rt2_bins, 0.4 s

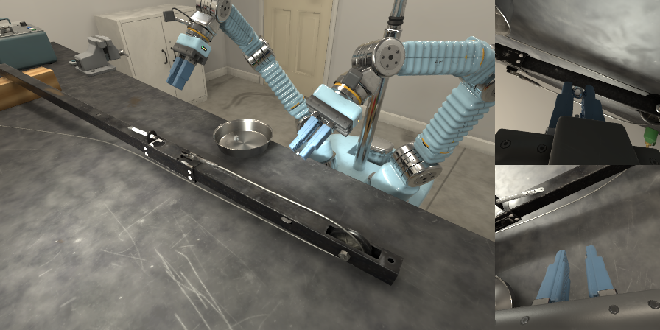R 565 -320 990, 67 -5 -74, -7 -100 0, 24. L 556 85 948, 77 -18 -61, 2 96 -27, 15. Camera 944 334 1253, -55 -58 -60, -70 71 -4

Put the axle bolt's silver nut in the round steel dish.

0 128 128 128 128 128 128 189 124 51 129 162 165 90 232
